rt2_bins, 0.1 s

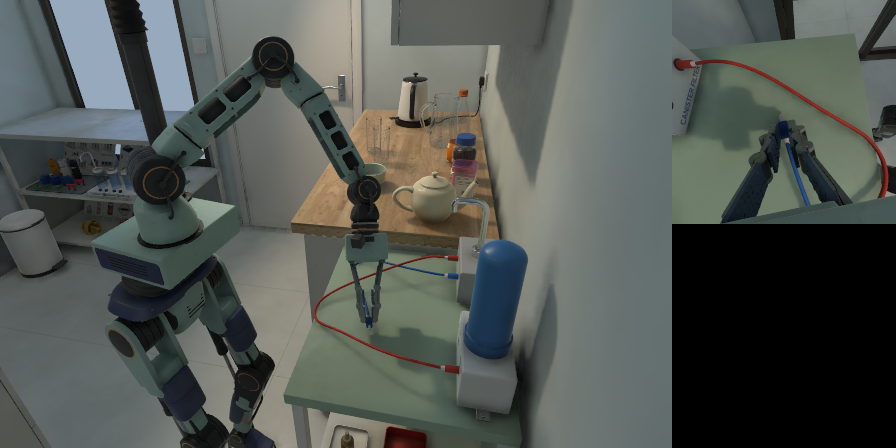R 499 75 48, 22 -49 -84, -91 -42 0, 14. Camera 752 -616 716, -37 78 -50, 91 41 -4

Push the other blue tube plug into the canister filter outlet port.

0 131 128 134 128 128 142 255
